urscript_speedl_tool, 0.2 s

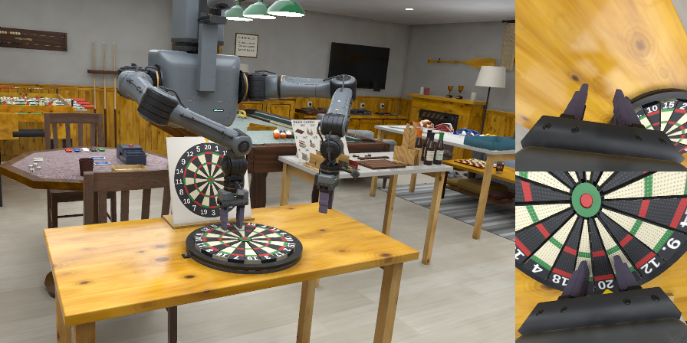R -49 541 1489, 2 100 -2, -88 1 -47, 46. L 270 475 1550, 0 100 0, -43 0 -90, 47. Base. Camera 586, 2 23 97, 100 -7 0

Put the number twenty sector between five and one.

speedl(in_tool([0.005, 0.009, -0.057, 0.00, 0.00, 0.00]), a=5) # right
rq_move(131) # right
speedl(in_tool([0.000, 0.000, 0.000, 0.00, 0.00, 0.00]), a=5) # left
rq_move(128) # left
set_base([0.000, 0.000, 0.00])
